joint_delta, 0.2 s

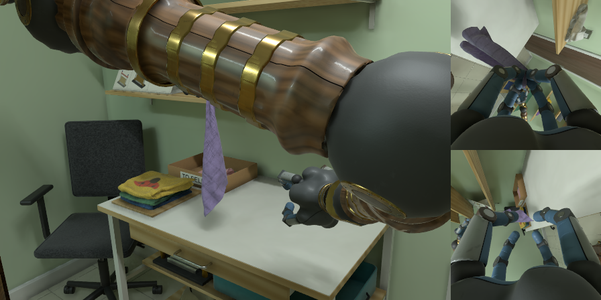R joints 98 78 -128 115 -13 19 -70, 563 -337 249, 63 70 -34, -69 29 -67, 49, tips 0 -34 179, 35 0 179, 0 34 179, -35 0 179. L joints 53 109 -105 120 86 -21 -104, 705 59 465, 41 -62 -67, 90 19 38, 1, tips 0 11 175, 11 1 174, 2 -9 174, -10 1 174. Torso joints 453. Base. Camera -219 -731 617, 76 59 -28, 61 -79 -4

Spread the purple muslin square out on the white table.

R500500500500500500500499t500500500i500500500m500500500r500500500 L503496503496541499387499t500486490i476499483m497522483r523500484 B500500500
